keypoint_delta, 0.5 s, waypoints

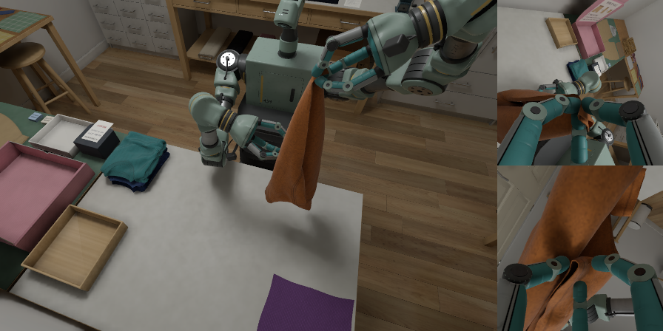R 90 543 448, 89 30 -35, 35 6 93, 31, tips 0 -23 147, 21 12 146, -20 11 146. L 129 282 405, -82 57 6, -57 -82 4, 0, tips 0 9 143, 6 -3 143, -4 -4 141. Base. Camera 863, 0 81 59, 100 0 0

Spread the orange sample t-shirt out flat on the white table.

R499500496506502517494500484t500510500i493496500m508495500 L500500500487481501513519499t500480486i473514476m524515477 B500500500
